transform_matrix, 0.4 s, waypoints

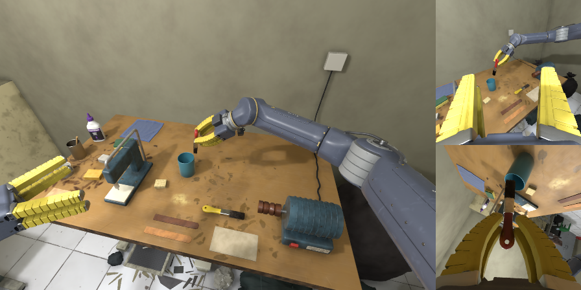R 728 117 240, 15 77 -62, -93 -9 -35, 23. L 378 326 394, 72 -69 -7, -69 -72 5, 110. Camera 104 5 744, 76 5 -65, 6 -100 0
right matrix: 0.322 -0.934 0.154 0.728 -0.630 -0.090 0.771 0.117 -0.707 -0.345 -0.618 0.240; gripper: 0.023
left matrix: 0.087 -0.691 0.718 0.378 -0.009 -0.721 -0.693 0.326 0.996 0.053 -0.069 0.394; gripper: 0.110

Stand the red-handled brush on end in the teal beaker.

right matrix: 0.317 -0.937 0.148 0.724 -0.637 -0.094 0.766 0.145 -0.703 -0.337 -0.626 0.230; gripper: 0.000
left matrix: 0.086 -0.691 0.718 0.378 -0.009 -0.721 -0.693 0.326 0.996 0.053 -0.069 0.394
